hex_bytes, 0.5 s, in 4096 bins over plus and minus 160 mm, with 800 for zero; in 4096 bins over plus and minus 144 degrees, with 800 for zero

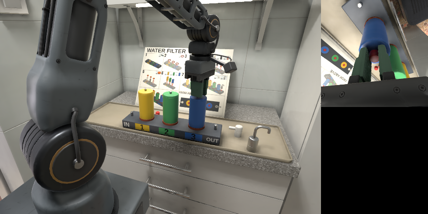R 121 197 565, 1 100 0, -66 1 -76, 16. Camera 364, -1 40 91, 100 2 0

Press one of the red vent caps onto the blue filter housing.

8017FF78C800800800B87
